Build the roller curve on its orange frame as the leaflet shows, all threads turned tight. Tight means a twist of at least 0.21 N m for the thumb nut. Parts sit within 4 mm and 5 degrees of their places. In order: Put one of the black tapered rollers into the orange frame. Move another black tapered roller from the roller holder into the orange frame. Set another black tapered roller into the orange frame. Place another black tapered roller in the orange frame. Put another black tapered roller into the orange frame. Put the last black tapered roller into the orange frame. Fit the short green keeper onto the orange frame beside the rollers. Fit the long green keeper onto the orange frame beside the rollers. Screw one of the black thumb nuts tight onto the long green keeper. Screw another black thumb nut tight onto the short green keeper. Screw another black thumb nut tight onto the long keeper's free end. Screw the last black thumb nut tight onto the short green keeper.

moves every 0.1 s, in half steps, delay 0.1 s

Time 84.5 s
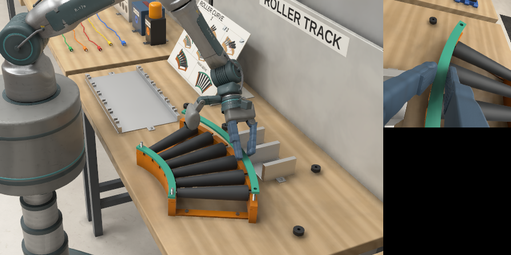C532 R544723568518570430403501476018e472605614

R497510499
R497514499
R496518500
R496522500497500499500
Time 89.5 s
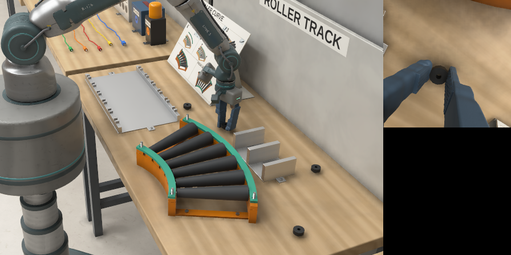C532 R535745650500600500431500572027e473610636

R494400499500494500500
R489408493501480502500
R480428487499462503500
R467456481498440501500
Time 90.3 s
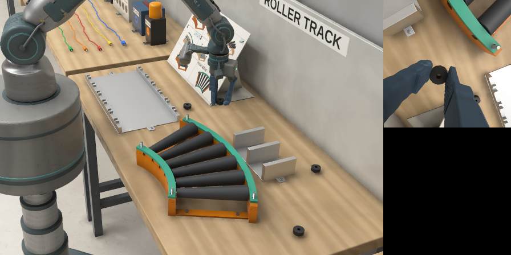C532 R527720645500600501402500521026e460590631

R452492473500406500500
R451492474500406500500
R451492471500406500500
R451492474498406501500
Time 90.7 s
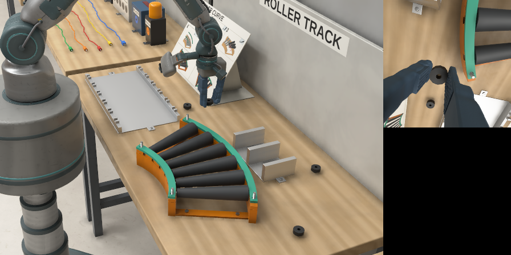C532 R518720639500600500411500455026e455584628

R451492474500408500500
R455496477500414500500
R460500478500424500500
R472508485500444500500
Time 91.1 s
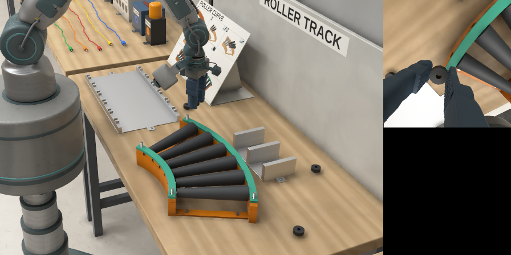C532 R508719634500600501457501410026e450579625

R480512491500466500500
R489510497497484499500
hold
R496498500500500500500
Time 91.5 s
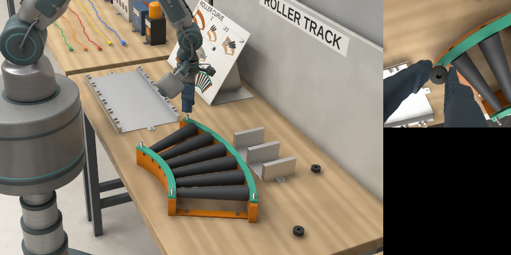C532 R504721631500600500485500401026e450579624

R497496499
hold
R498498501
R498506501
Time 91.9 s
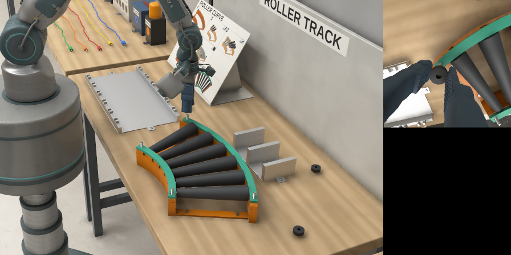C532 R504721631500600500485500401026e450579624

R498516501
R500516500
R498512501
R497508499
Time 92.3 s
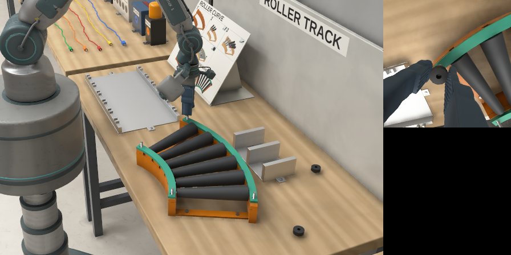C532 R504724631500600500485500401026e452581625

R496508500
R497504499
hold
hold
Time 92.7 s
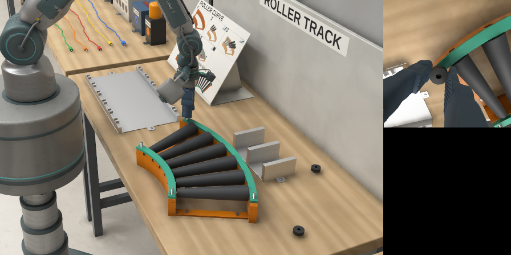C532 R504726631500600500485500401026e453582625

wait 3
R494498499
hold
hold
R496504498
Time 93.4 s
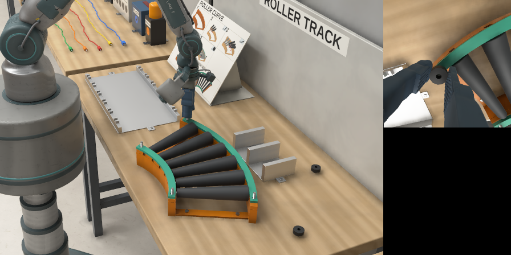C532 R504726631500600500485500401026e453582625

R496510498
R496512498
R496512498
hold
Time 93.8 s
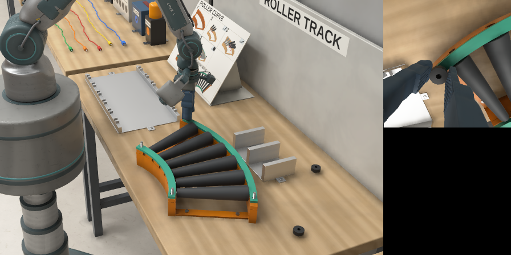C532 R504728631500600500485500401026e454583625

R496502498500506500500
R491500496500534500500
R487500499500568500500
R484500501500596500500
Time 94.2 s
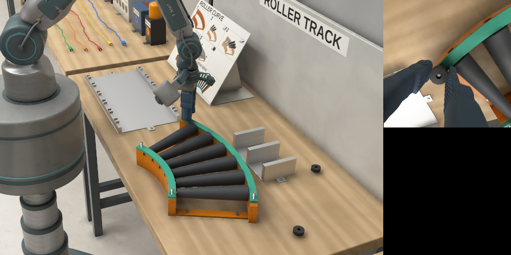C532 R504729632500600500469500405026e455583625

R483500503500610500500
R485500507500616500500
R486500509500618500500
R489500509500618500500
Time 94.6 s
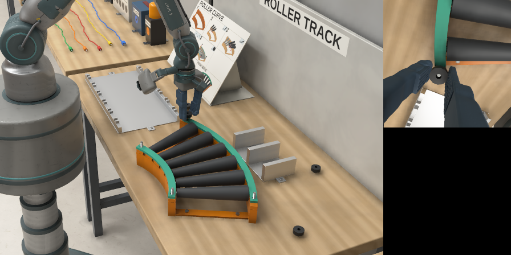C532 R502729633501600500411500455026e454583626

R492500510501618502500
R496500509503618501500
R499500510502618499500
R501500509502618499500
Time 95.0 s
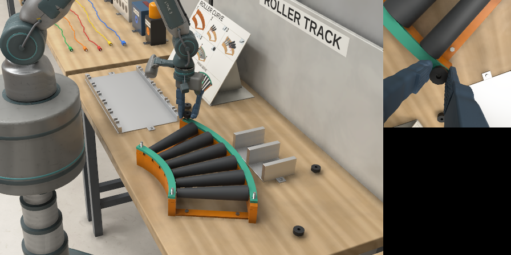C532 R501729636500600500407500536026e454583627

R505498508502618499500
R506498506500618500500
R509498504500620500500
R510498501499620498500
